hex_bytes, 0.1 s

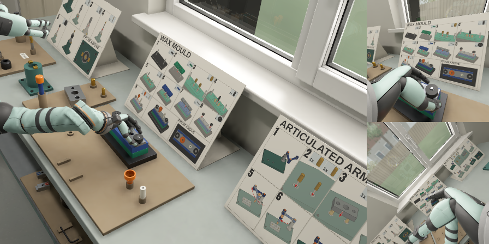R -304 326 782, -8 17 98, 92 40 1, 81, tips 13 -10 103, 18 89 104, 3 90 105. L -71 733 915, 67 74 -6, -12 3 -99, 30, tips 13 -10 104, 12 -68 105, 5 -37 62. Camera 827, 5 59 81, 100 -9 0

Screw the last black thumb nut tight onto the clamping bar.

8008007FA80080080000080080080080080080080080080080080080082782E7A9A0D800800800800800800800800800
